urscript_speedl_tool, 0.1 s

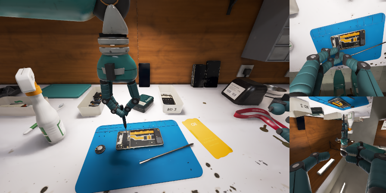R 220 115 142, -87 0 49, -49 1 -87, 33, tips 0 -26 130, 12 25 131, -12 24 131. L -63 174 241, -1 100 0, 99 1 -14, 0, tips 0 9 145, 12 -7 147, -12 3 143. Base. Head -1 29. Camera 1047, 0 48 88, 100 0 0

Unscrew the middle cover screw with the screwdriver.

speedl(in_tool([0.000, 0.000, 0.000, 0.00, 0.00, 0.00]), a=5) # right
rq_move(187) # right
set_thumb([0.000, 0.000, 0.000]) # right
set_index([0.000, 0.000, 0.000]) # right
set_middle([0.000, 0.000, 0.000]) # right
speedl(in_tool([0.017, -0.005, -0.001, 0.00, 0.02, 2.10]), a=5) # left
rq_move(255) # left
set_thumb([0.000, 0.000, 0.000]) # left
set_index([0.000, 0.000, 0.000]) # left
set_middle([0.000, 0.000, 0.000]) # left
set_base([0.000, 0.000, 0.00])
set_head([0.00, 0.00])
